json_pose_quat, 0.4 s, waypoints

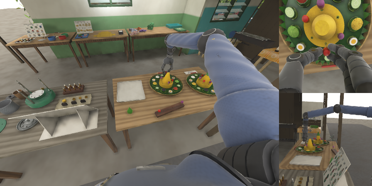R 986 -542 919, -1 0 -100, 26 97 0, 10, tips 0 -18 176, 15 15 178, -15 14 178. Base. Camera 133 -22 1548, 67 -16 -72, -23 -97 0
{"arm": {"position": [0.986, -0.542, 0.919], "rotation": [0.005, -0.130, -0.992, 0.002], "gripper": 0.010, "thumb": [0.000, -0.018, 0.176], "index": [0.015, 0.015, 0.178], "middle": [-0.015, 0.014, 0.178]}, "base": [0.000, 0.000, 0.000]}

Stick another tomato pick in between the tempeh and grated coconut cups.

{"arm": {"position": [0.986, -0.541, 0.913], "rotation": [0.001, -0.131, -0.991, 0.001], "gripper": 0.000, "thumb": [0.000, -0.010, 0.173], "index": [0.015, 0.007, 0.175], "middle": [-0.015, 0.008, 0.176]}}
